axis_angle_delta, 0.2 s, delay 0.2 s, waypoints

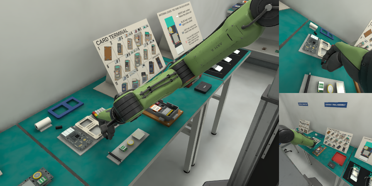R 394 -503 866, -1 -4 -100, -22 -97 4, 3, tips 15 37 124, 24 54 125, 6 56 125, -10 42 56. Base. Camera 758 -57 1443, -63 -52 -57, -64 77 0

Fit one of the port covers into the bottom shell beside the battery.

position: 0.0 0.0 3.0; rotation: 0.93 -0.12 0.34 0.2; gripper: 0.0; thumb: 0.1 1.0 -0.4; index: -0.1 -0.6 -0.2; middle: 0.1 -0.4 -0.2; ring: 0.0 -0.1 0.1
base: 0.0 0.0 0.0
